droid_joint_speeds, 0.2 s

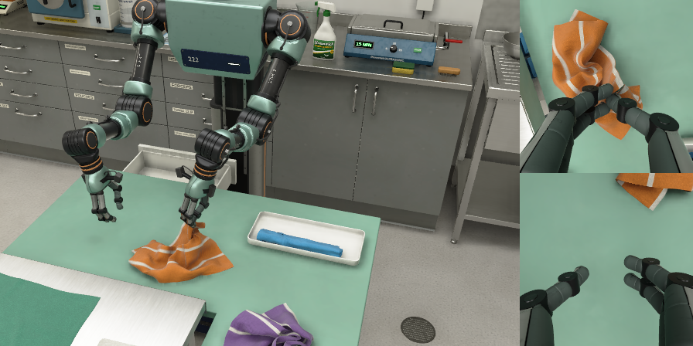R joints 36 -3 70 13 -108 6, 586 -154 920, -5 26 -96, 100 0 -5, 40, tips 0 -29 146, 12 28 146, -12 28 147. L joints 35 -12 79 4 -104 -12, 614 97 964, 15 -24 -96, -93 30 -22, 0, tips 0 8 144, 12 0 146, -12 -2 145. Torso joints 780. Base. Camera 1689 589 1884, -81 -23 -55, -28 96 1

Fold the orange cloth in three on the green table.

[0.00, 0.00, 0.00, 0.00, 0.00, 0.00, 0.68, 0.000, 0.000, 0.000, 0.000, 0.000, 0.000, 0.000, 0.000, 0.000, 0.04, 0.05, 0.00, 0.16, -0.05, -0.35, 1.00, 0.000, 0.000, 0.000, 0.000, 0.000, 0.000, 0.000, 0.000, 0.000, 0.000, 0.000, 0.000, 0.00]
